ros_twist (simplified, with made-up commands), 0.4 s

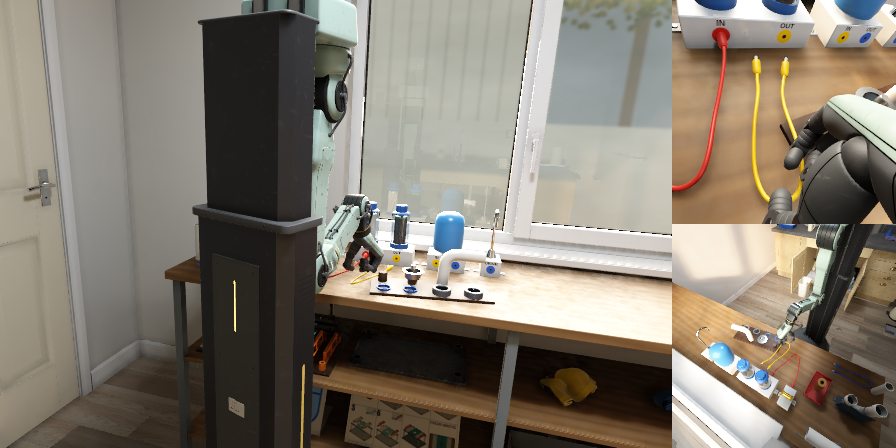R 449 87 49, -12 31 -94, 89 -39 -24, 12, tips 22 35 129, 23 79 131, 8 53 90, -13 48 80. Base. Camera -767 -609 542, 82 53 -23, 55 -84 4

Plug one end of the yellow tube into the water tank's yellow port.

twist: {linear: {x: 0.098, y: -0.013, z: 0.072}, angular: {x: -0.03, y: -0.44, z: -0.86}}
gripper: {position: 0.012}
thumb: {thumb_x: 0.000, thumb_y: 0.000, thumb_z: 0.000}
index: {index_x: 0.000, index_y: 0.000, index_z: 0.000}
middle: {middle_x: 0.000, middle_y: 0.000, middle_z: 0.000}
ring: {ring_x: 0.000, ring_y: 0.000, ring_z: 0.000}
cmd_vel: {linear: {x: 0.000, y: 0.000}, angular: {z: 0.000}}
